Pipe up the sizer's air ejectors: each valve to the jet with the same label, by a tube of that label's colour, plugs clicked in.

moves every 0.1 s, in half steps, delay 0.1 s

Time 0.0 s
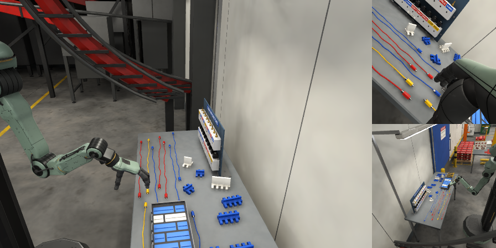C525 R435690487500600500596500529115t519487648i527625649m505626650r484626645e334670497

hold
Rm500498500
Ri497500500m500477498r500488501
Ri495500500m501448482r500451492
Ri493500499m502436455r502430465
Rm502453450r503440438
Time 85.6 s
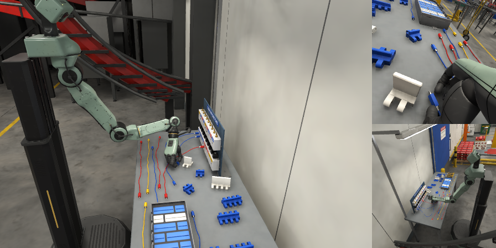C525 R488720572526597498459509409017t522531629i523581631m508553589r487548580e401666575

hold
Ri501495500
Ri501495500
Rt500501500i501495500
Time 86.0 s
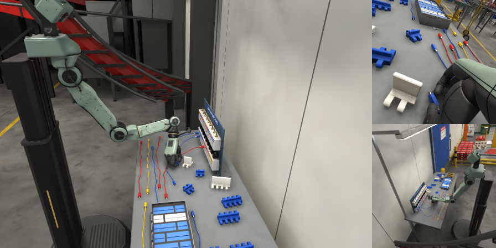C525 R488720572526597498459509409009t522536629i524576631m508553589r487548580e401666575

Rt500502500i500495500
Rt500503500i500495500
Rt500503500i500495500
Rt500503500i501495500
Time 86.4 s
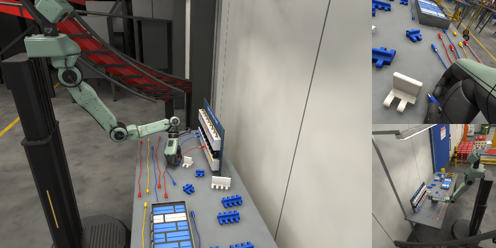C525 R488720572526597498459509409004t522538629i524570631m508553589r487548580e401666575

Rt500499500i501494500
Rt501502498i501497498r500500499
Rt501506496i501496496m500500496r500500497
Rt501510495i501495495r500500496
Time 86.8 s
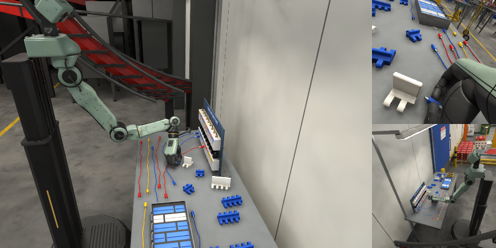C525 R488720572526597498459509409001t522539629i525566631m508553589r487548579e401666575

Rm500500496
Rt501509497i501492497m500500496r500500496
Rm500500496
Rm500500496r500500497
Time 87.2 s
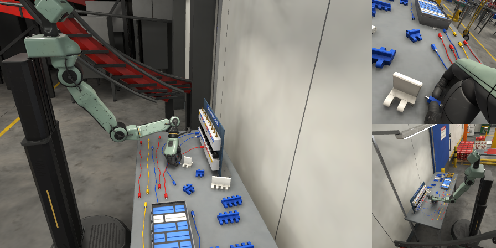C525 R488720572526597498459509409000t522540628i525566631m508553583r487548574e401666575

Rm500500496r500501497
hold
Rm500500497r500501497
Rm500501497r500501497
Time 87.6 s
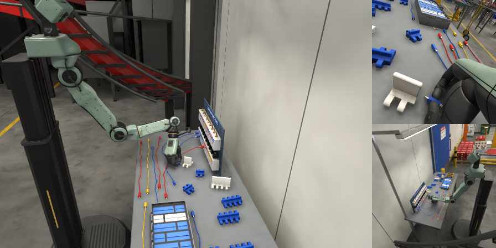C525 R488720572526597498459509409000t522540628i525566631m508553578r487549571e401666575

R498498498
R492494490500496500500
R486490480500492500500r500502499
R486492466500492500500
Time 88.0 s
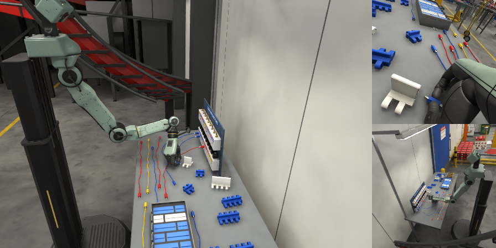C525 R487720571526597498461509408001t522540628i525566631m508554576r487550568e400667575

R489494454
R495496446498502500500
R499498442498506500500
R505500440498512500500
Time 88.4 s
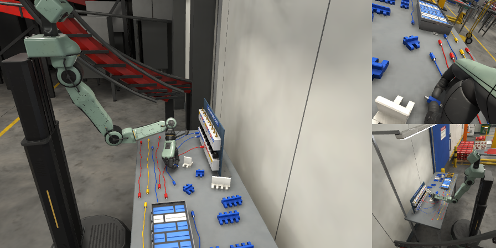C525 R485718561526597499462509408001t522540628i525566631m508554576r487552568e395670571

R511500440496518502500
R513500440494518502500
R515500444496518502500
R519500450496520502500
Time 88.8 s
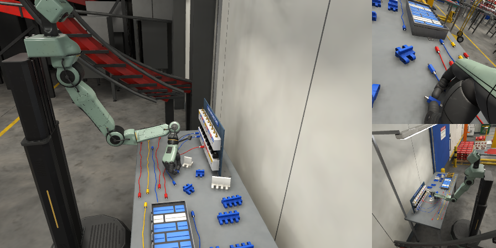C525 R487719547524597493451506413001t522540628i525566631m508554576r487552568e399668567

R521500456494522504500
R521502460494520504500
R521502462496520502500
R516504472496516502500
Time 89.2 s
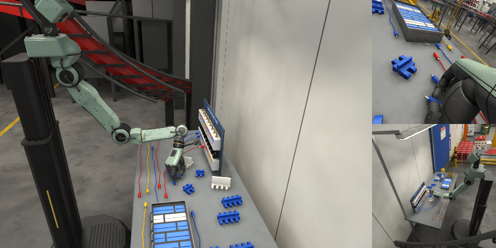C525 R491719537520597486438502421001t522540628i525566631m508554576r487552568e409663565

R512506480498510502500
hold
R500502498
hold
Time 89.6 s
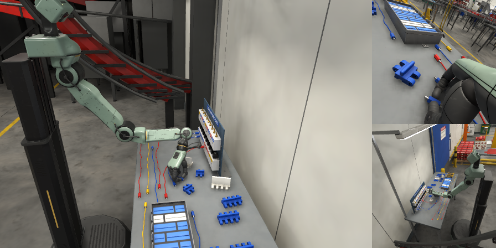C525 R493720533518597484433500426001t522540628i525566631m508554576r487552568e415659563

hold
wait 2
Rt501508497
Rt501503499i501497498
Rt500499500i500501500
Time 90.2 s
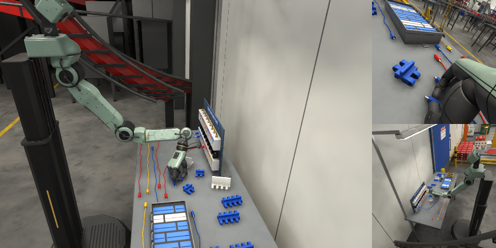C525 R493720533518597484433500426000t522540628i525566631m508554576r487552568e415659563

hold
Rt500499500
Rt500499500i500501500
Rt500498500i500502500
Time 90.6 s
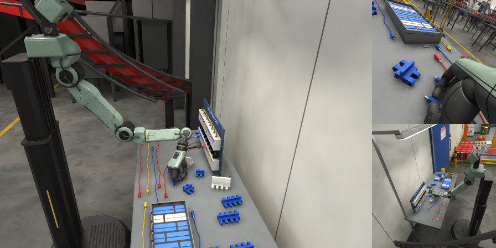C525 R493720533518597484433500426002t522539629i525567631m508554576r487552568e415659563

Rt500494500i499507500m500499502r500499502
Rt500493501i499510499m500499506r500498506
Rt500496500m500498509r500497508
Rm500499509r500498508
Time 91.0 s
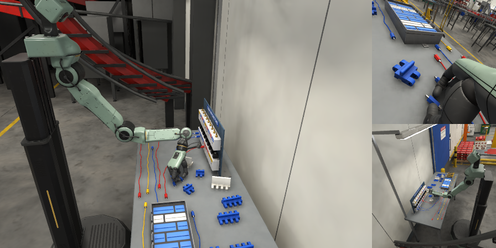C525 R493720533518597484433500426012t522533629i524576631m508553580r487550571e415659563

Rt500502499m499500507r500499506
Rt500502500
Rr500500502
R500498500m500500501
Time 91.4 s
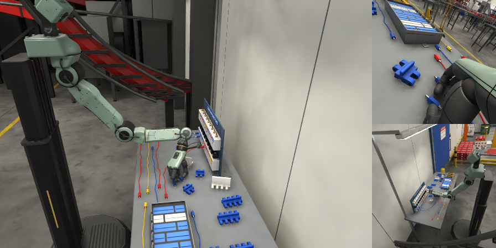C525 R493720533518597484433500426011t522535629i524578630m508552588r487549579e415659563

R500484500
R502464502
R506456522504490500500
R511456550510476500500
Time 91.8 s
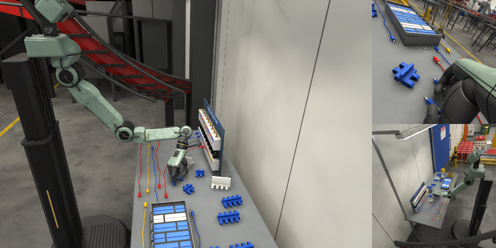C525 R494716534518597484433500426011t522535629i524578630m508552589r487549579e415659563

R513462580514460502500
R515468602518446502500
R508470614518438502500
R500466618516436502500
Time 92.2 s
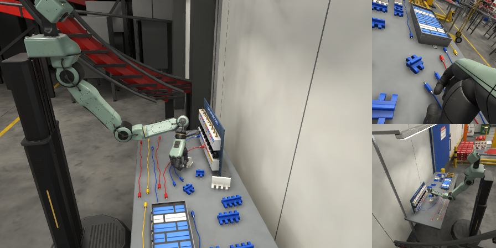C525 R497708550520598500457508410011t522535629i524578630m508552589r487549579e411662568

R492466618514436500500
R486470614514434498500
R478478612510432498500
R472484610508432498500
